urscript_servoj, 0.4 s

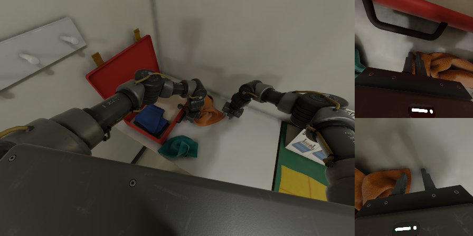R joints 72 23 -101 64 -60 -12 -30, 615 -246 816, 15 0 -99, -34 -94 -5, 38. L joints 73 -8 -109 55 -65 -6 44, 539 -14 816, 5 -2 -100, 94 -34 5, 8. Torso joints 825. Base. Head 10 58. Camera 117 12 1506, 52 9 -85, 17 -98 0
servoj([1.2586, 0.4087, -1.7669, 1.1161, -1.0436, -0.2162, -0.5283]) # right
rq_move(166) # right
servoj([1.2776, -0.1416, -1.9035, 0.9556, -1.1344, -0.1093, 0.7760]) # left
rq_move(237) # left
set_torso([0.825])
set_base([0.000, 0.000, 0.0000])
set_head([0.1748, 1.0133])

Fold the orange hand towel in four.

servoj([1.2684, 0.4104, -1.7639, 1.1221, -1.0563, -0.2139, -0.5238]) # right
servoj([1.2747, -0.1454, -1.9068, 0.9440, -1.1322, -0.1060, 0.7712]) # left
rq_move(236) # left
